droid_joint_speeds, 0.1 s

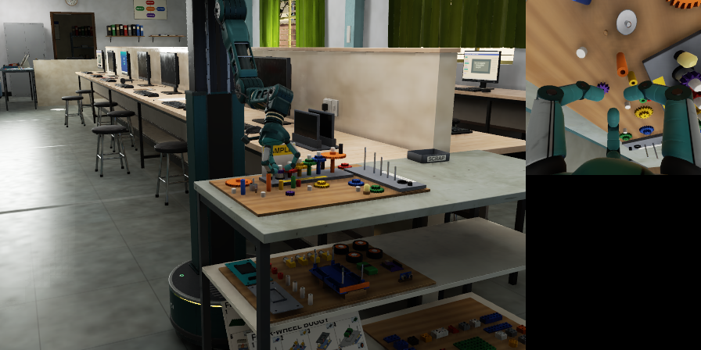R joints 2 27 71 -28 -74 -114, 584 -47 848, 10 14 -99, -46 89 8, 32, tips 0 -24 136, 22 13 136, -21 12 136. Torso joints 734. Base. Camera 2048 -802 1241, -88 42 -24, 43 90 0

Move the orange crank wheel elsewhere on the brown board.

[0.09, -0.25, 0.42, -0.33, -0.96, 0.71, 0.82, 0.000, 0.000, 0.000, 0.000, 0.000, 0.000, 0.000, 0.000, 0.000, 0.000, 0.000, 0.000, 0.00]
